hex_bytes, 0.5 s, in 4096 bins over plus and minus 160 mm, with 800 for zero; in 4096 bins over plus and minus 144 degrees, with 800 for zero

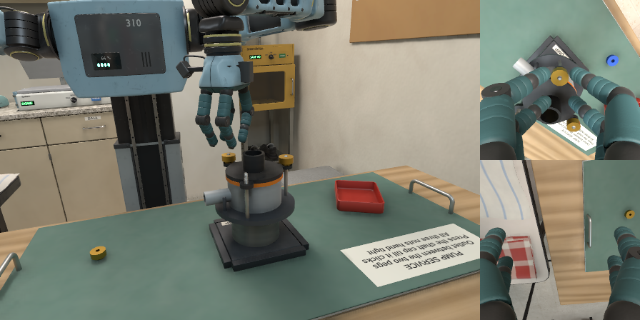R -459 79 423, 0 100 0, 99 0 17, 112, tips 19 -66 131, 19 66 131, -19 66 131, -19 -66 131. L -27 135 516, 0 100 0, 47 0 88, 19, tips 19 18 131, 19 -18 131, -19 -18 131, -19 18 131. Base. Camera 322, -1 33 94, 100 4 0

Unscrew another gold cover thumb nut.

8008008008008008000008008008008008008008008008008008008008057FA9327FF7FF83BEE780079C7EB8008707E380086A7E380078B7DF800800800
